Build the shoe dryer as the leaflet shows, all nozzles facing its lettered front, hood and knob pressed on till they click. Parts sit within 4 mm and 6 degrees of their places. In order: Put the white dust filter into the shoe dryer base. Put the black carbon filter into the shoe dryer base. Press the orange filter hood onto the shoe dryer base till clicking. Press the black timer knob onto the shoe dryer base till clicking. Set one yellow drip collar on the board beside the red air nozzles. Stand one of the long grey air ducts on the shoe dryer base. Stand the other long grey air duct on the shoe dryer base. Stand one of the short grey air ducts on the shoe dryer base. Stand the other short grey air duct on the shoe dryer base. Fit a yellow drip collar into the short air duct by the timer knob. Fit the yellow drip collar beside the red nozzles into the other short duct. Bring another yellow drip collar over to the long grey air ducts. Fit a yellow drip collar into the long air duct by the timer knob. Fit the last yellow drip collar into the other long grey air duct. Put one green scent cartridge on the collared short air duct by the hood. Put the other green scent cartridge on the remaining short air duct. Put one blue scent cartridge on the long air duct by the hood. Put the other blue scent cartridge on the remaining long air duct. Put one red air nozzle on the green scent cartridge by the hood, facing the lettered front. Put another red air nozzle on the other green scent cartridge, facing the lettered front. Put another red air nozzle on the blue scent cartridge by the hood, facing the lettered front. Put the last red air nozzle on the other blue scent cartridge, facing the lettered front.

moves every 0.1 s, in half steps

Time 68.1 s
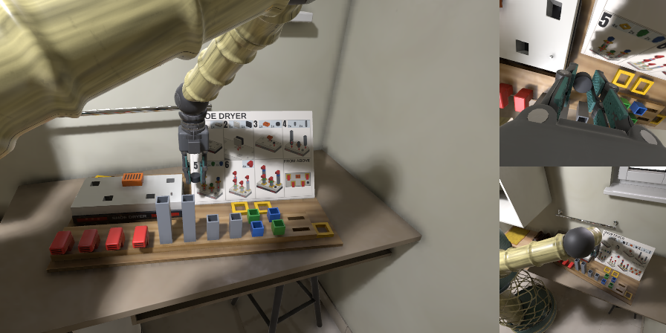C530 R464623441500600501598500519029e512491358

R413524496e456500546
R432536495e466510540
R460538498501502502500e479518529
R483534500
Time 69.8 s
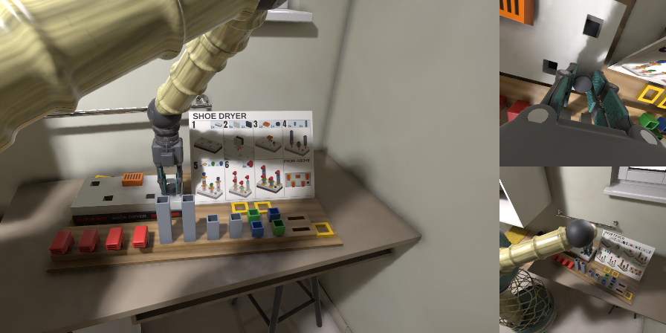C530 R449633440500600501598500518029e504494369

R497502499
R497506499
R500508500503500501500
R500508500
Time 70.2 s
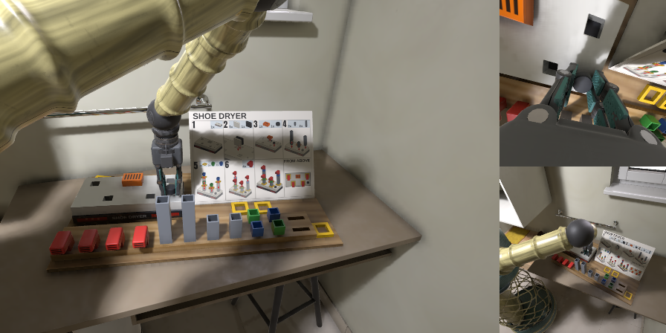C530 R448634440499600502598500518029e503495369

R500508500
R500508500
R500508500
hold
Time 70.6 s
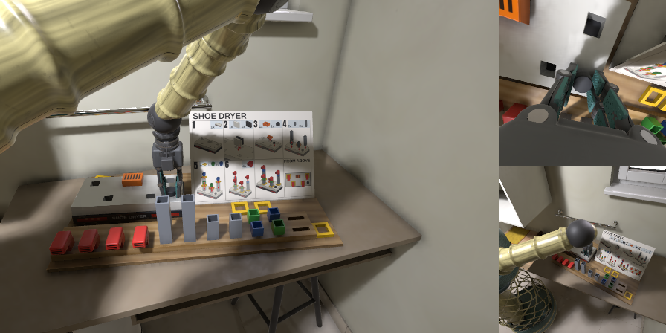C530 R448636440499600503598500518029e503496370

hold
R497500499
hold
hold
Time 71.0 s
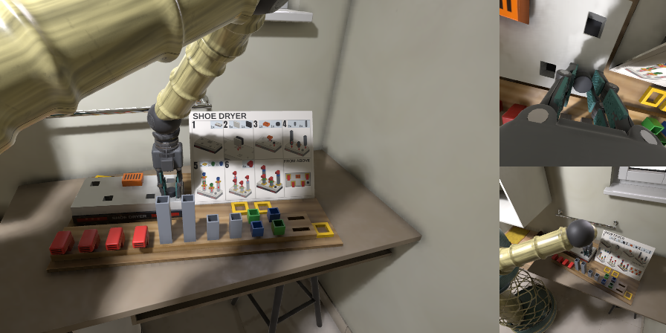C530 R448636440499600503598500518029e503496370

R500504500
R500508500
R500512500
R500516500e502512503
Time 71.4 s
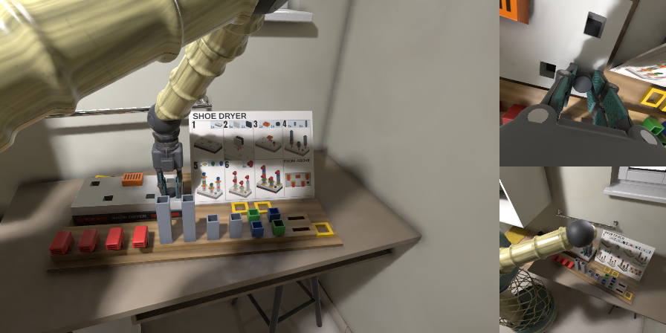C530 R448637440499600503598500518029e503496370

R500520500e503518505
R500526500
R500528500
R500532500
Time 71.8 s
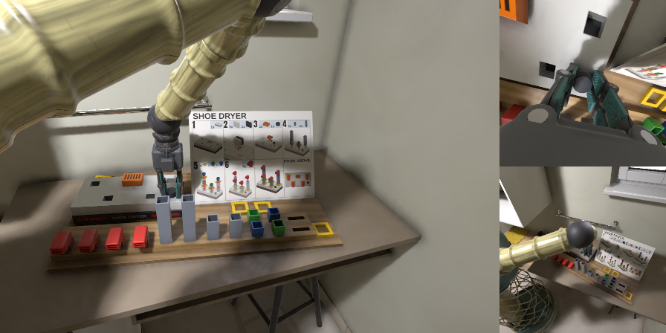C530 R448637440500600503598500518029e503497370

hold
R500534500
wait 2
R500526500
R500518500
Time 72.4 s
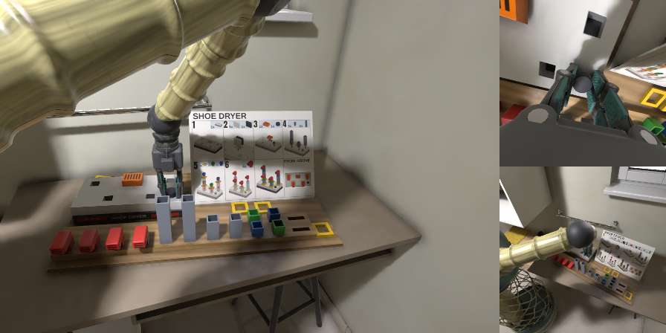C530 R448637440500600502598500518029e503497370

R500510500
R497502499500500500510
hold
R500500500
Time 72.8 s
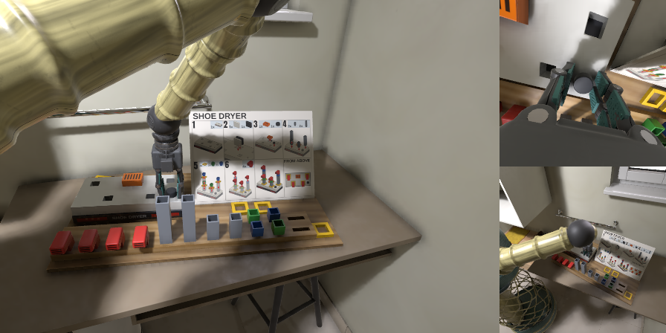C530 R448637440500600502598500518039e503496371

hold
hold
hold
hold
R498484501
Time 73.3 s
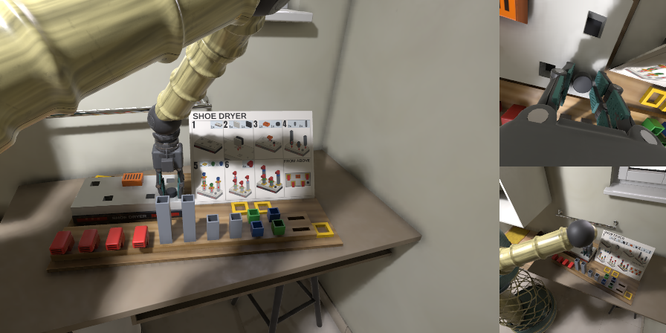C530 R448637440500600502598500518039e503496370

R497468499e505486489
R489452502e504476485
R477448506503500501527e495468489
R448460516507504500500e472468509
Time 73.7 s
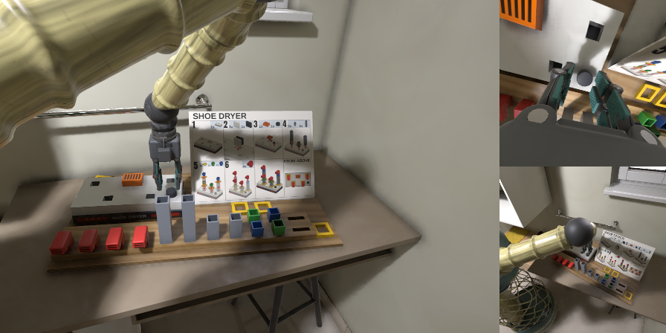C530 R447629441499600503598500518039e503491368

R417474524513510501500e450472529
R402488530516512502500e433476543
R399496532517512500500e423478547
R398498530517512500500e414480548
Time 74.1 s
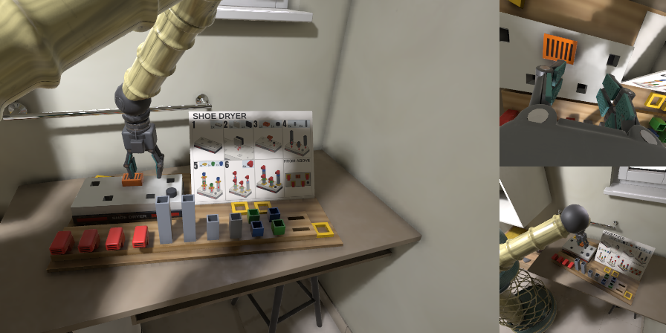C530 R426624447499599514599499510066e489485376

R396498529518512502500e412482545
R398498530518510502500e408482543
R398500530518510502500e404488540
R398500530518512502500e405494538
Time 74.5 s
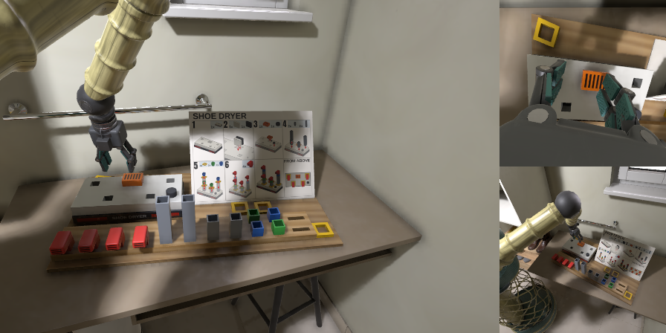C530 R404624454500596527600499501066e469482386

R398502530517512500500e409504537
R404506533514510500500e417512534
R413514535513506501500e426524533
R437528535
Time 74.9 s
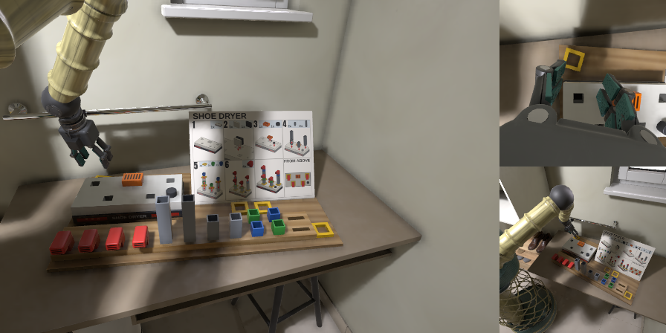C530 R382626461502593537600500494066e450484394

R463538535503502501500
R487550531
R500554529
R503548522
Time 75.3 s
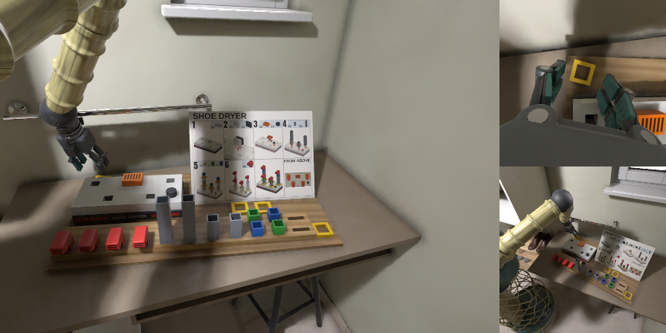C530 R377636468503592538600500493066e443494399

R503538515e501538512
R502528511
R503524508
R501512504
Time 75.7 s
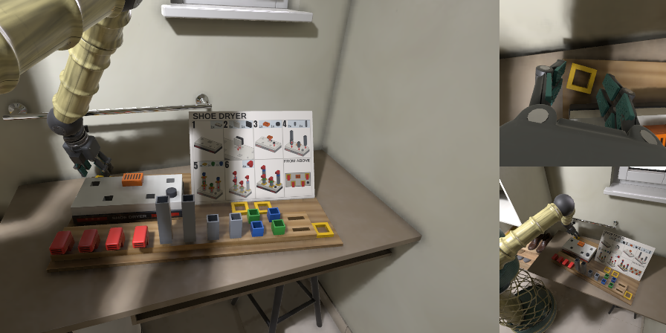C530 R378643470502592538600500493066e443501401

hold
hold
hold
R501510504
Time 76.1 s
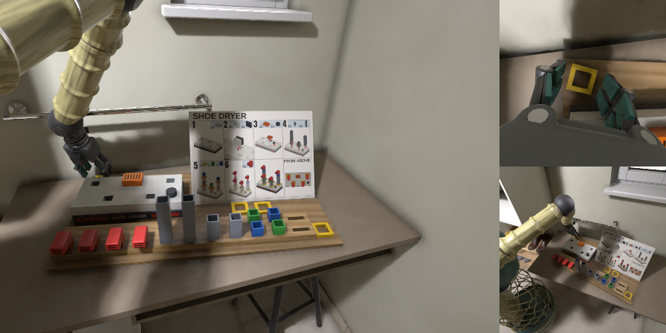C530 R378644471502592538600500493066e443501401

R500520507500498500500
R501524509
R503524508
R502520506
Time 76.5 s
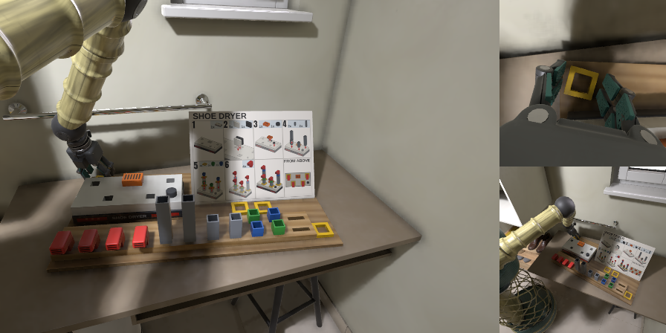C530 R378648472502592538600500494066e442505402

R502514506
R501506504
hold
hold
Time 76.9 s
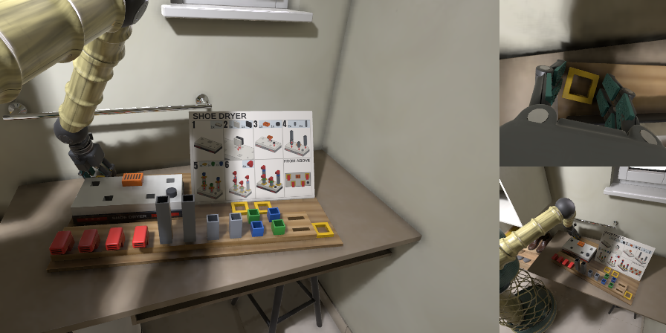C530 R378650473502592538600500494066e441507403

R499500498500500500483
hold
R500500500
hold
hold
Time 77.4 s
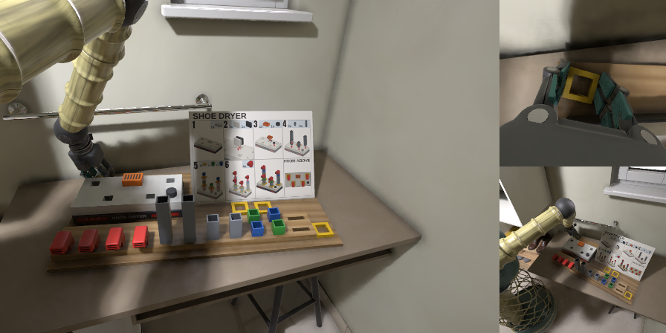C530 R378651473502592538600500494053e441507403

R500500500500500500493
R500500500500500500504
hold
hold
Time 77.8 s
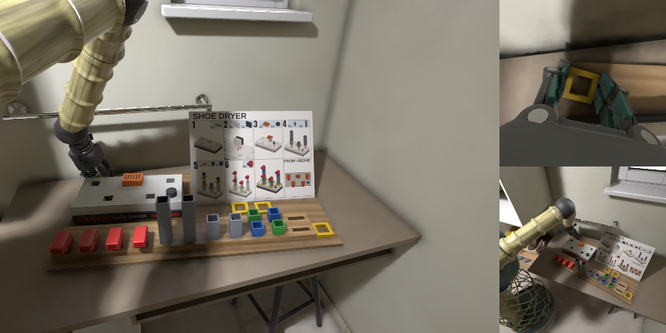C530 R378651473502592538600500494053e441507403

hold
hold
R498484494
R499466488e509472492
R498442479e514454486
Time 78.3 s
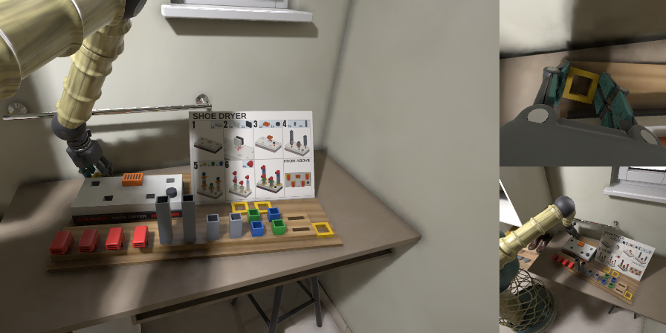C530 R378646471502592538600500494053e442504402

R498424472e517436479
R498414468e517428474
R498416465e517428472
R503432462e517438472
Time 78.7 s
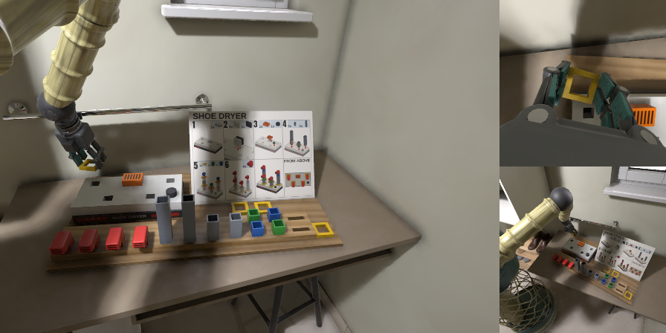C530 R378628464502592539600501494053e446489396

R510450457500498500500e521450474
R527472441500494500500e534458472
R546488425500492500500e552464470
R559502416498490501500
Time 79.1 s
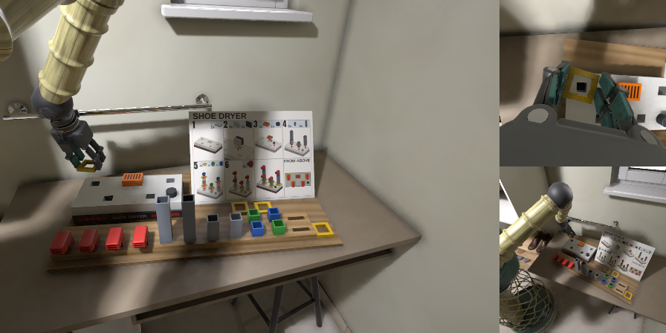C530 R385622450500592539600501499053e453479390

R564508416497488499500
R564512416497486499500
R561512415499486498500
R563512414499488498500
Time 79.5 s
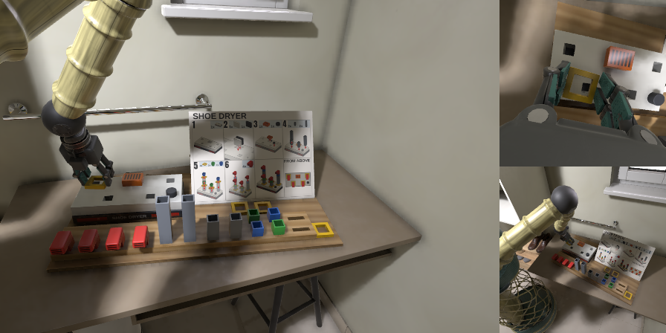C530 R399625431496592539600500509053e469477383

R564514416500488500500
R563524419498488501500
R557538423497488499500
R541556446499492498500
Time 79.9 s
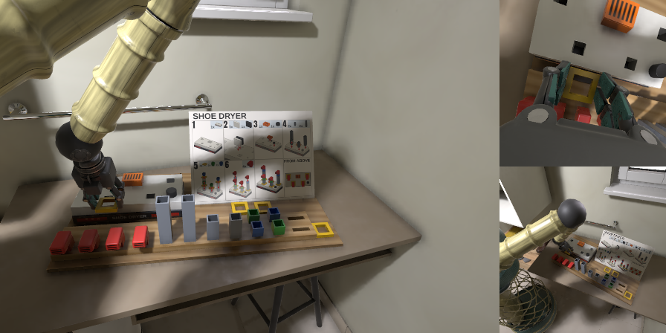C530 R413631414493592538598500518053e487482375

R524568467499496498500
R510564486
R502548496500500500500e510550515
R499532498e501534512
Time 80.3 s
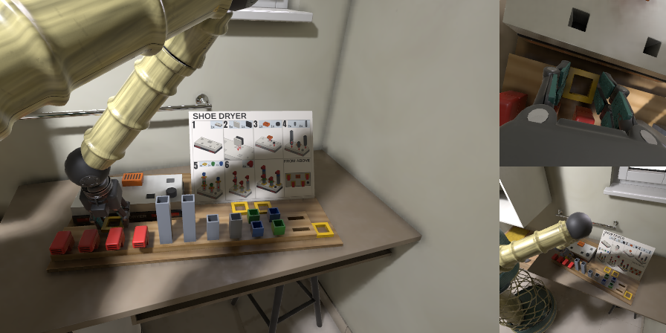C530 R415643412493593537598500519053e493496378

R500520500500500500510
R500510500500500500509
hold
hold
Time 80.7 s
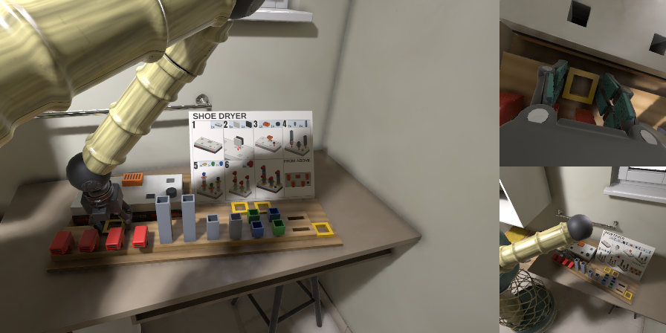C530 R415646412493592538598500519062e494498378

hold
hold
R498482501
R500460500500500500482
R503434498494500499500
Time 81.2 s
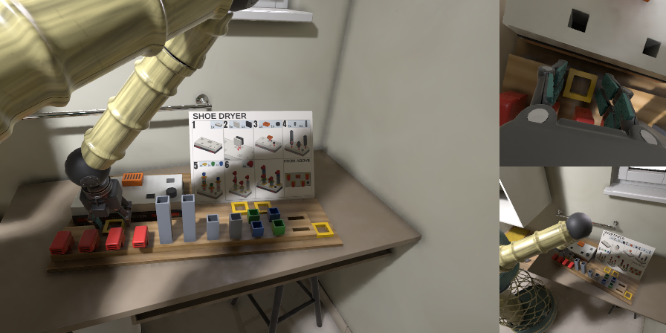C530 R415643412493592538598500519062e494494377

R509414496489500498500
R521406495486500497500e470378452
R535410491481500496500e493396440
R556422486478500496500e494404434
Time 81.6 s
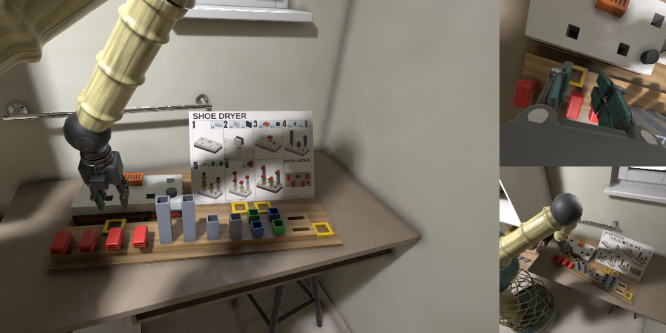C530 R418625411494595530598500519044e490471367

R575430486478500496500e510420426
R587442482478500496500e538452421
R596456478475500495500e564482423
R597472476476500497500e571506430
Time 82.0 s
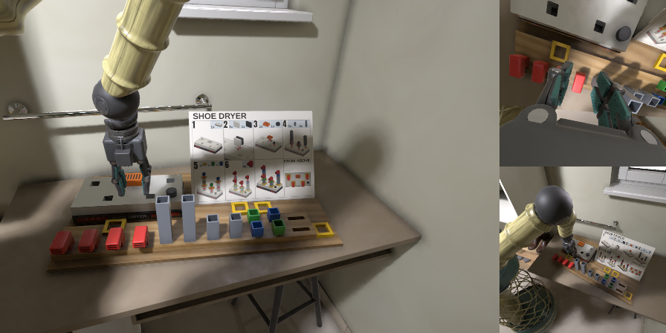C530 R435611407497599514598500519044e497459350

R588484480479500497500e563516443
R564500484485500496500e541518468
R538516491
R517522496496500498500
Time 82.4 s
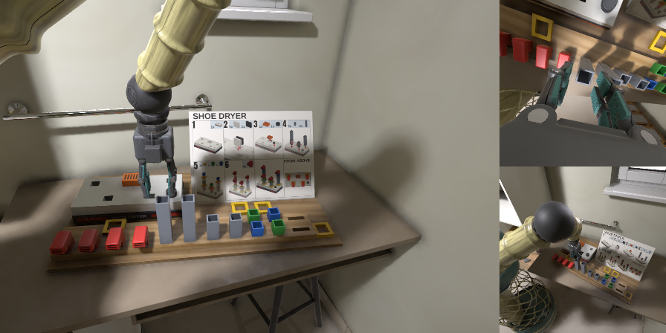C530 R452609403499600502598501519044e507463342

R506516498
R501508502
hold
hold
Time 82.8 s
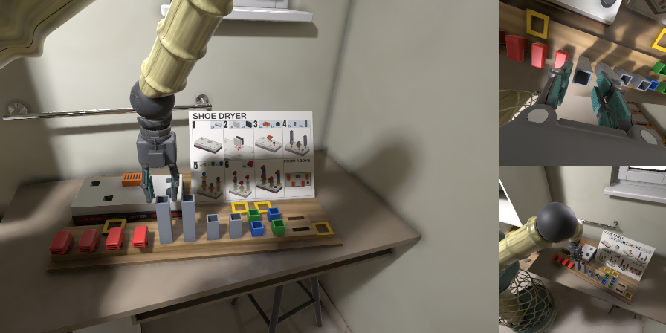C530 R453612403500600501598500519044e507464343

R500500500
R499512498500502500500
R497524499
R498532501
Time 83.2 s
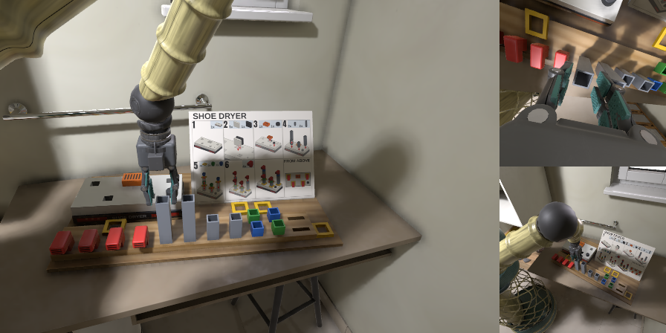C530 R453614403499600501598500518044e506465345

R500534500e497518524
R500528500e498516518
R500520500e497510514
R499510498e497506507
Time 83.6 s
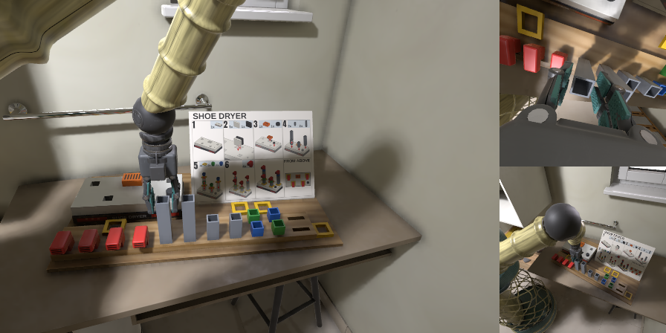C530 R453620403499600500598500518044e506468350

Re498500501
hold
R498498501502500499482
R498500501
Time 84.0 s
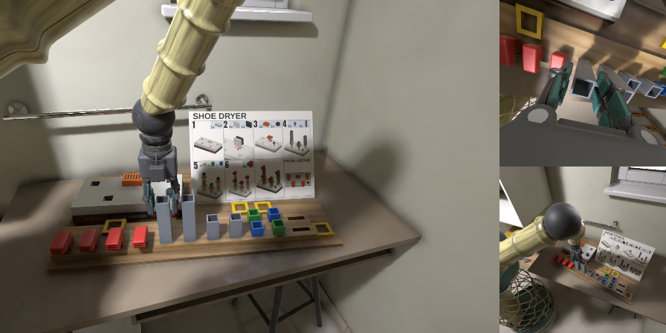C530 R453621403500600501598500518038e505468350

hold
hold
hold
R500500500500500500492
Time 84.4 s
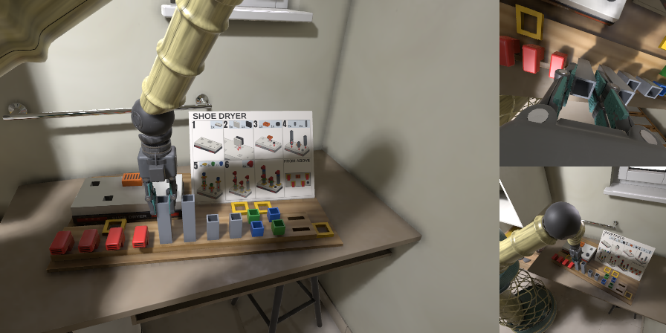C530 R453621403500600501598500518031e505468350

hold
hold
R500488500
R500474500e510490479
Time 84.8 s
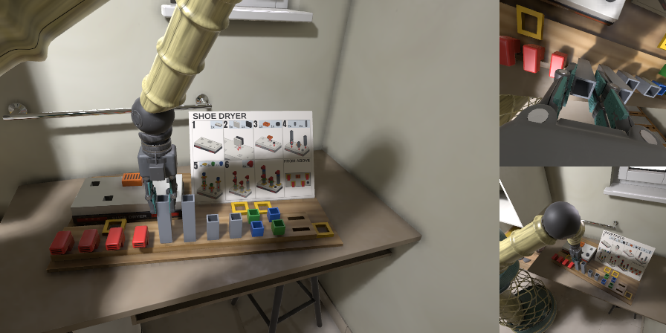C530 R453619403500600501598500518031e505467350

R499460498
R497450499
R492434506e506472462
R482420512e503470462
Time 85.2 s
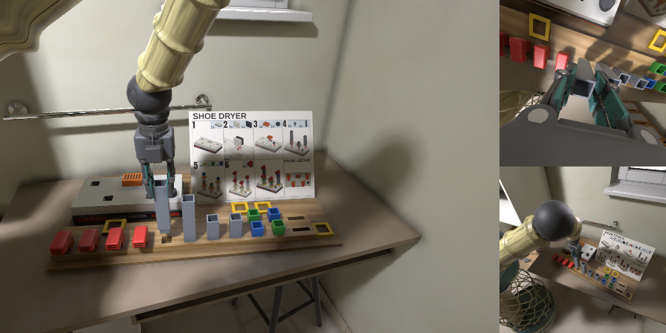C530 R452607404500600502598500518031e507462342

R464420525
R445426537
R430446550e460480530
R420462556e454492546
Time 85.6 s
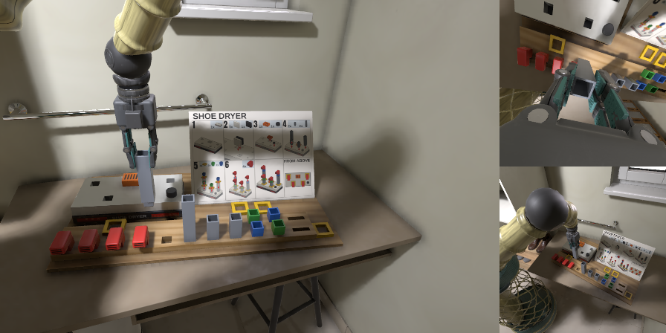C530 R439592412501600501598499518031e501456342

R418480558
R417488559
R415492560501500502500e442508564
R413494561e442512561
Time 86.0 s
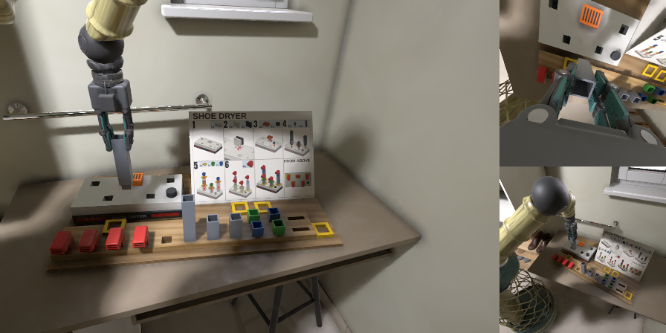C530 R423590424500600501598500518031e487456356

R415496560e439514560
R415496560e437514557
R415500560e436518555
R415506560e433522555
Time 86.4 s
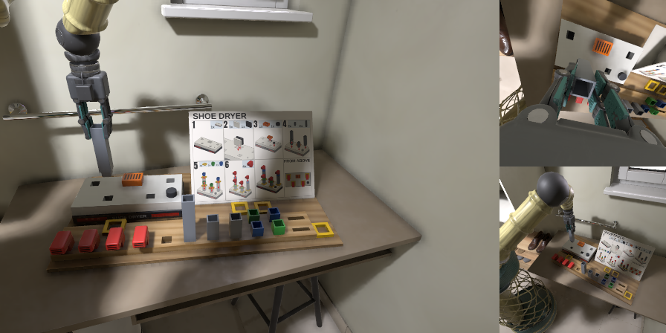C530 R402589438500600501598500518031e473459369

R418520558e434528556
R426532552e438534554
R446546539e449538546
R467552522503500501500e466534535
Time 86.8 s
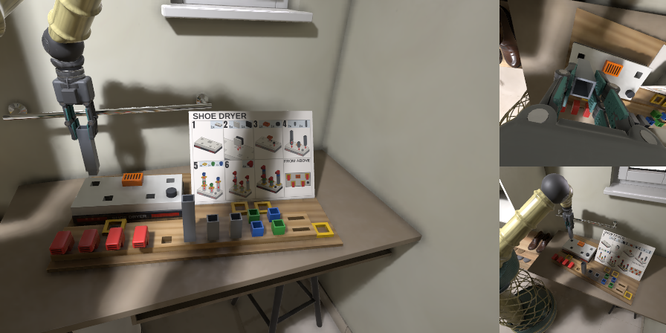C530 R387597448500600501598500518031e459467381

R485546510
R498534504
R500518500
R500508500
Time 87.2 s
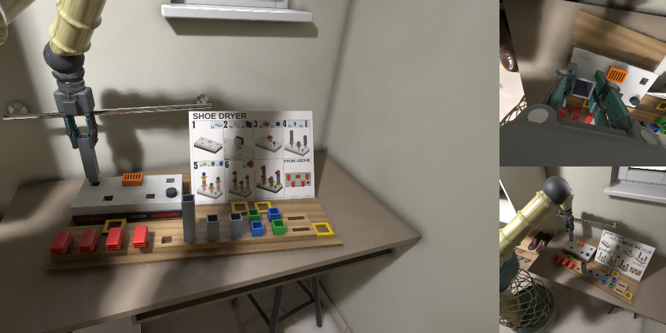C530 R386604449500600502598500518031e456471385

R502504499
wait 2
R500498500
hold
R499502498
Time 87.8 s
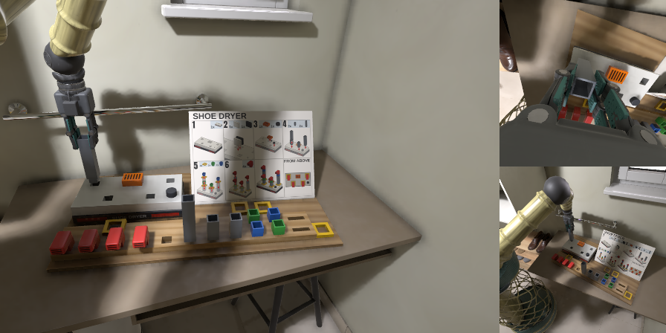C530 R386604449500600502598500518031e456471385

R499504498
R500506500
R500508500
R500510500
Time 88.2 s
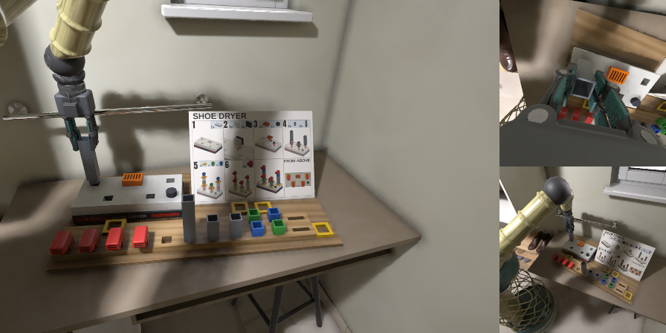C530 R386605449500600502598500518031e455472385

R500510500
R500510500
R500510500
R500510500
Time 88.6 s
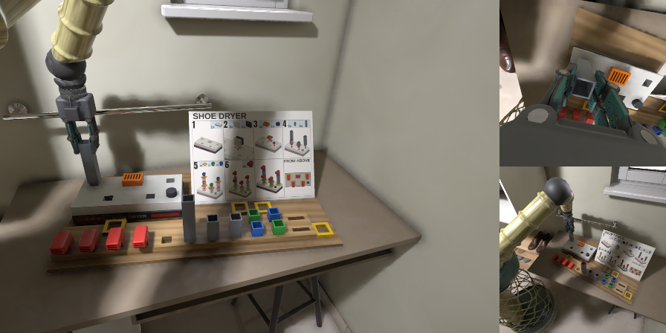C530 R386608449499600502598500518031e455473386

R500508500
R498508501
R498510501500500500510
R500506500500500500509
